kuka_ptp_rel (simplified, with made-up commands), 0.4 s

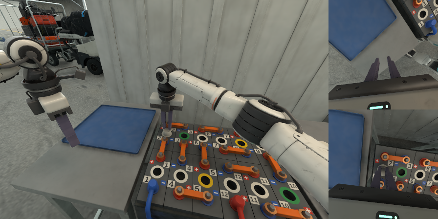R joints 86 5 -74 45 71 -95 56, 631 -87 60, 10 -3 -99, -31 -95 0, 14. L joints 98 43 -81 89 -84 104 -4, 500 241 151, 0 0 -100, -77 -64 0, 30. Torso joints 313. Base. Camera 158 -12 462, 83 -11 -54, -13 -99 0

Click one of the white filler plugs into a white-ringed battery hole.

R: PTP_REL {A1 -1.20, A2 -0.55, A3 -0.25, A4 -1.37, A5 -0.64, A6 1.40, A7 -0.71}
L: PTP_REL {A1 -0.09, A2 -0.25, A3 -0.09, A4 -0.50, A5 -0.08, A6 -0.04, A7 -0.26}
